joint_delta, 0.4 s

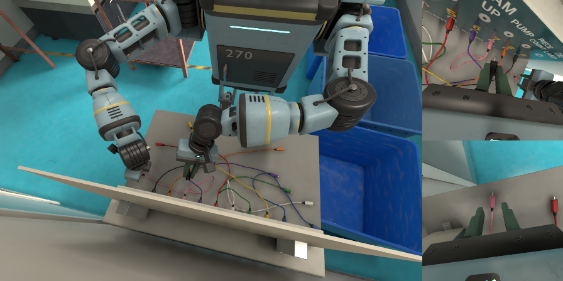R joints 99 44 -105 85 -105 84 -46, 523 -357 57, 0 -31 -95, -100 -1 0, 35. L joints 107 -2 -99 80 -111 64 -78, 528 -138 177, 44 -25 -86, 14 -93 35, 13. Torso joints 491. Base. Camera 675 -15 765, -42 -12 -90, -21 98 -3

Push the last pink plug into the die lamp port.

R492503500485503495502500 L465481504396521420343487
